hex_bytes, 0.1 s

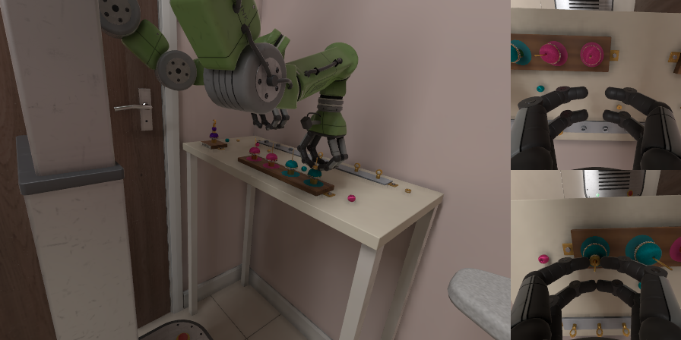R 183 207 651, 0 100 0, -64 0 76, 12, tips 19 -15 130, 18 13 131, -18 7 130, -18 -7 130. L 53 153 868, 0 100 0, -65 0 76, 21, tips 18 19 130, 18 -18 130, -18 -18 130, -18 18 130. Base. Camera 257, 2 32 95, 100 -7 0

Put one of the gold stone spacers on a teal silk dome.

800800800800800800E898007F07FD800800800800800800800800800800800800800800800D47800800800800800800800800800800800800800800800
